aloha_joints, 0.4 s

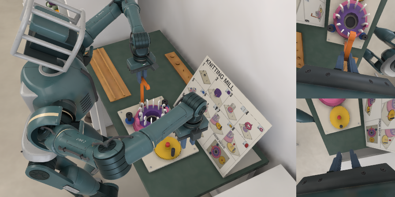R joints 126 40 -119 88 -63 87 -72, 497 -231 221, 0 0 -100, 92 38 0, 26. L joints 115 40 -95 121 -68 89 14, 344 118 197, 0 0 -100, -92 -40 0, 11. Torso joints 320. Base. Camera 334 -840 1143, 3 67 -74, 100 -4 0
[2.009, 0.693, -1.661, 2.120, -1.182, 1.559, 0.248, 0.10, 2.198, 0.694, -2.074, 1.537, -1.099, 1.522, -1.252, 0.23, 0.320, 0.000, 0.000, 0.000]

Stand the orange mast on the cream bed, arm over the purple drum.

[2.013, 0.690, -1.681, 2.125, -1.188, 1.540, 0.249, 0.00, 2.198, 0.694, -2.074, 1.537, -1.099, 1.522, -1.252, 0.23, 0.320, 0.000, 0.000, 0.000]
